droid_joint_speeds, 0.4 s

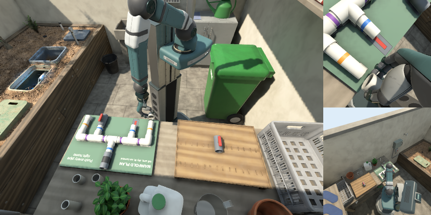R joints 85 51 124 5 53, 126 -344 963, 45 40 -80, -60 -53 -60, 35, tips 15 22 124, 24 71 125, 7 71 125. Torso joints 877. Base. Camera 584 -638 1732, -46 40 -79, 67 74 -2

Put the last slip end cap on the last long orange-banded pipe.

[0.02, 0.17, -0.10, -0.08, -0.02, 0.79, 0.000, 0.000, 0.000, 0.000, 0.000, 0.000, 0.000, 0.000, 0.000, 0.000, 0.000, 0.000, 0.000]
